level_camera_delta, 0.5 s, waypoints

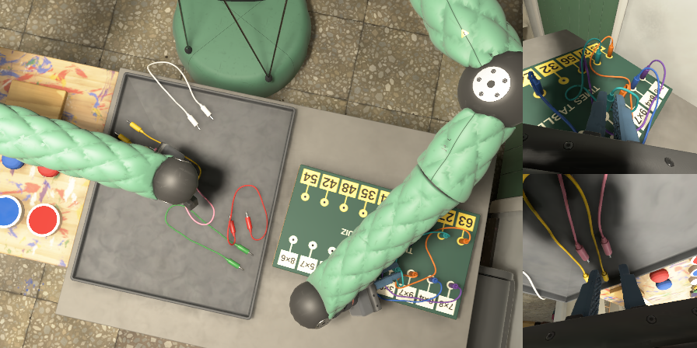R -258 1069 157, -45 85 27, -53 -1 -85, 26. L 273 1041 -75, 86 43 27, 30 0 -95, 10. Base. Camera 1137, 0 99 13, 100 0 0

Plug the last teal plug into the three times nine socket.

R500500500500500499500 L492502501499501500490 B500500500
